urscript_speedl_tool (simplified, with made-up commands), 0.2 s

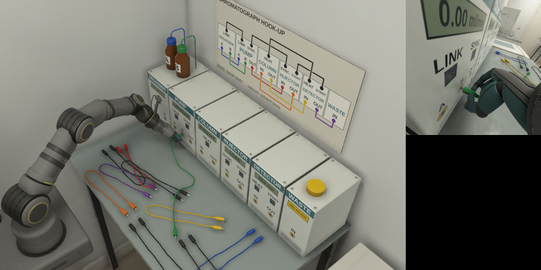R -112 1110 1167, 40 86 32, 62 0 -78, 1, tips 14 29 91, 15 49 92, 6 38 52. Base. Camera 1163, -1 68 73, 100 1 0

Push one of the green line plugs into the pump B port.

speedl(in_tool([0.014, -0.005, 0.006, 0.00, 0.00, 0.00]), a=5)
rq_move(255)
set_thumb([0.000, 0.000, 0.000])
set_index([0.000, 0.000, 0.000])
set_middle([0.000, 0.000, 0.000])
set_base([0.000, 0.000, 0.00])
